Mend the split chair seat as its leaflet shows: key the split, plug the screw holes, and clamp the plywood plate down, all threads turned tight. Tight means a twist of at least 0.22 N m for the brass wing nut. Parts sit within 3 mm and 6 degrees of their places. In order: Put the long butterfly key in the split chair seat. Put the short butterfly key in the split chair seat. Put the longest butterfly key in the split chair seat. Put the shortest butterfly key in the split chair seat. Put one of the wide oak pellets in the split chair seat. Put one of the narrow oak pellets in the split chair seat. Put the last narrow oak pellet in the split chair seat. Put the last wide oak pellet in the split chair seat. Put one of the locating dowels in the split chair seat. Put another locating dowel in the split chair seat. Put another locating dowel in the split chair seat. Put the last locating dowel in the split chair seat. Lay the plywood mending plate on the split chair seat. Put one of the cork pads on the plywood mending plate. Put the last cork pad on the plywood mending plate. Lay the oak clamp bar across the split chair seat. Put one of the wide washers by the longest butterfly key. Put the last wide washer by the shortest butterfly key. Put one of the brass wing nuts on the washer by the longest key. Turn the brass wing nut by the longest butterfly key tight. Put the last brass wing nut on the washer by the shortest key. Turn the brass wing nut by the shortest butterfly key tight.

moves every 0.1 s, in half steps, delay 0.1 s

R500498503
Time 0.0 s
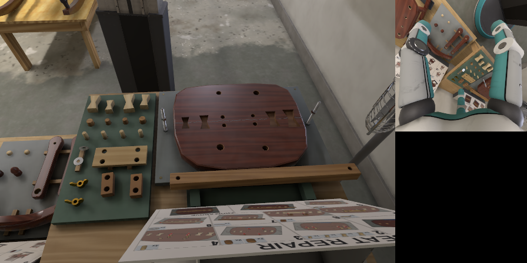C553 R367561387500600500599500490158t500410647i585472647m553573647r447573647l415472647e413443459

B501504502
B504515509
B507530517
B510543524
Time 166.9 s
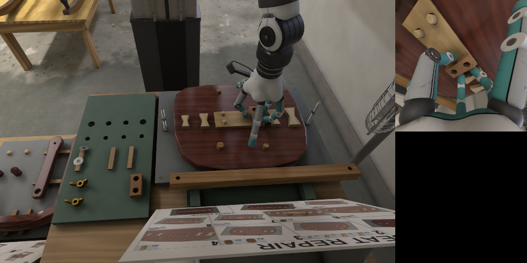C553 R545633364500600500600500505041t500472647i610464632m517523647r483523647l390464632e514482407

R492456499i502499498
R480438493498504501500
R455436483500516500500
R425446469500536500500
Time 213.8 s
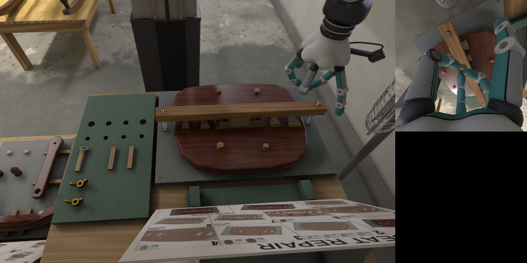C553 R574608364499600500404499471018t500484633i590471645m511515633r490514632l410471645e520475418

R561532515
R537532510
R516528505
R505518504
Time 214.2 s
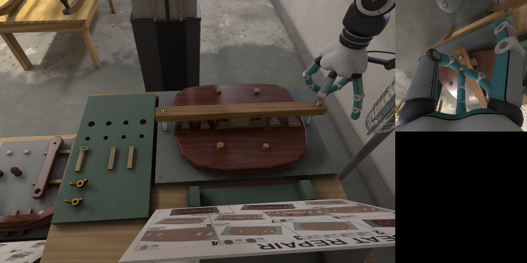C553 R586615367499600500404499471018t500484633i590471645m511515633r490514632l410471645e528485418

hold
hold
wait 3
R496498501
hold
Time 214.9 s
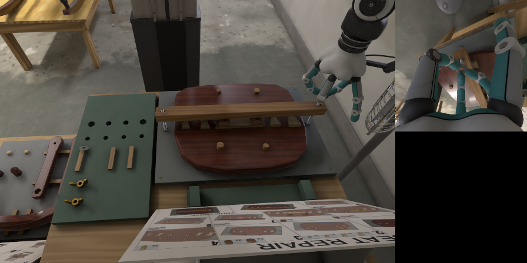C553 R587617367500600500404500471018t500484633i590471645m511515633r490514632l410471645e529487418

hold
hold
R497510502
R494520502
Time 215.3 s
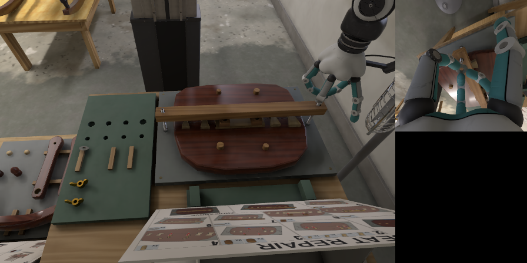C553 R587618367500600500404500471018t500484633i590471645m511515633r490514632l410471645e529487417

R496522501501500502500
R498516501
hold
R497500502
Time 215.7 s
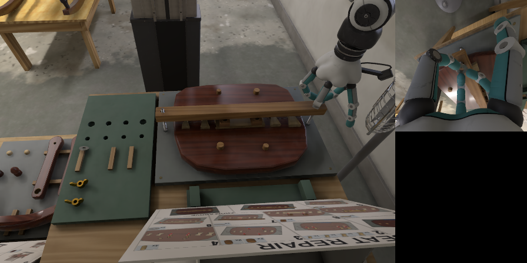C553 R586622367499600501404499471018t500484633i590471645m511515633r490514632l410471645e530490416

Rt500506496i499500500r502496497
R497498502
hold
R500502503
R498506501
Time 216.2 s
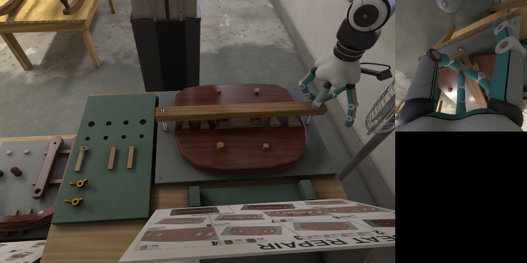C553 R586622367499600501404499471018t500484633i589471645m511515633r490514632l410471645e530490416

R497510502
R497510502
R497514502
Rt500504497i501500500m498496497r502497498
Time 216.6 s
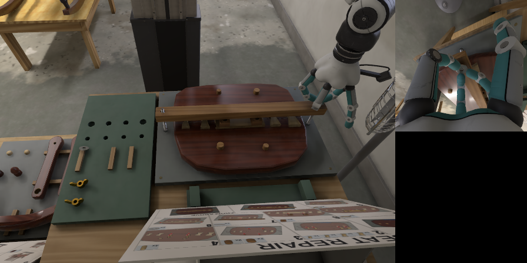C553 R586624367499600501404500471018t500484633i589471645m511515633r490514632l410471645e531491416

Ri504499498l496499498
Ri506498497l494498497
hold
R497498502t500503498i504499498m499497498r501498499
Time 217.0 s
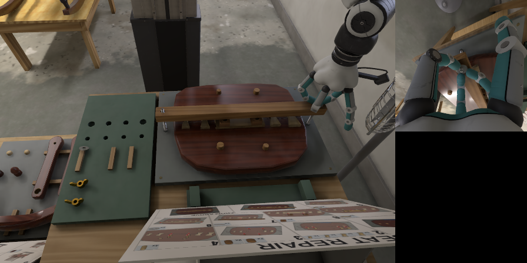C553 R586625367499600501404499471018t500484633i592470644m511515633r490513632l407470643e531492416

Rt500501499i499500500m499499499r500499499l501500500
Rt500499500i497501502m500501500r500501500l503501501
hold
Rt500499500m501501500r499501500
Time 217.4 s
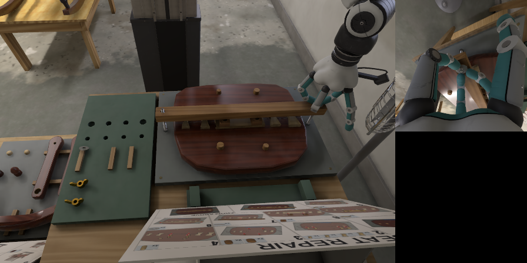C553 R586626367499600501404499471019t500483633i593470643m511515633r490514632l407470643e531492416

Rt500499500m501501500r499501500
Rt500497500m502502500r498502500
Rt500493500i505499497m504505500r496505500l495498498
Ri512496493m502504499l488496493
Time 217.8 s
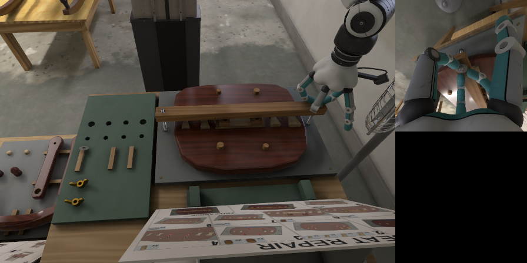C553 R586626367499600501404499471023t500480633i592470644m513516633r489515632l408470643e531492416

Ri513496492r498503500l488496493
Ri511496492l489496492
Rt500500499i509497492l491497493
Rl493498494
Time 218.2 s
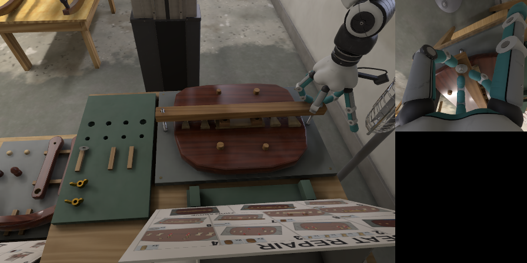C553 R586626367499600501404499471032t500475633i606466635m514520632r486519632l394465635e531492416

R497494502i507498494l495499496
R497488502i505498495
R498480501
R498474501i503499497
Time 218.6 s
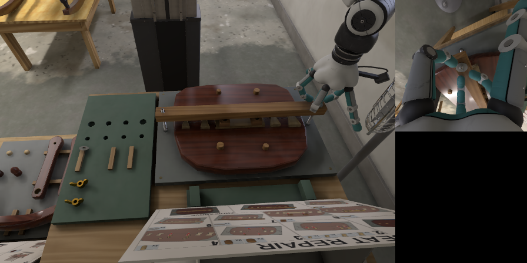C553 R586624367499600501404499471032t500476632i610464632m514520632r486519632l387464629e531491416

R498476501i504499496
R497482502
hold
R498494501
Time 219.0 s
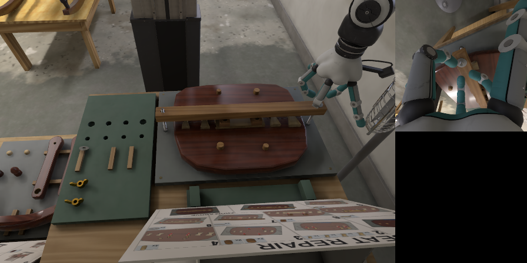C553 R586620367499600501404499471032t500476632i610464631m514520632r486519632l387464629e530489417

hold
hold
R493482500t500499500m501501500r499502500
R482466499t500495500m503504500r497505500
R455456493t500492501m505506501r495507501
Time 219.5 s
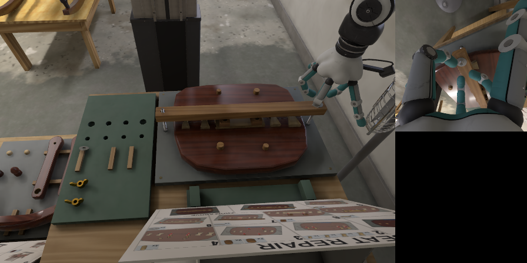C553 R586619367499600501404499471033t500475632i610464631m514520632r486519632l387464629e530488417

R429456488498498501500t500490505m506508505r494508505
R403462480498494501500t500490509m507509509r493509509
R383472477500492503500t500490511m507509512r493509512
R374480474500490503500t500492508
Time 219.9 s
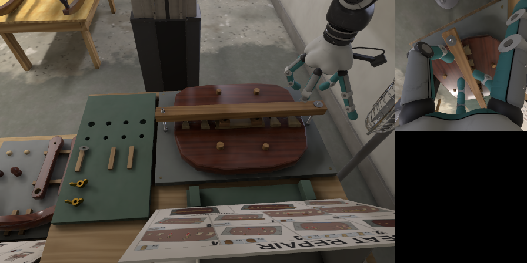C553 R572610363499600500405499469055t500464638i611464631m521529637r479529637l387464629e521477417

R374486474498488504500t500496505m502504505r498504505
R372492475499484506500
R372496475499482506500
R372498475496482505500
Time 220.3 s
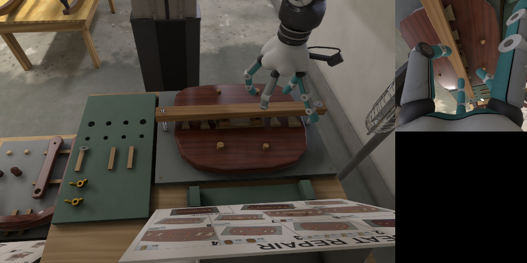C553 R545608357497600499408497461071t500457647i611464631m526536646r474536646l387464629e508469415

R372498475496480505500t500499500
R372498475498478507500
R372496475498478507500
R374496474495478506500
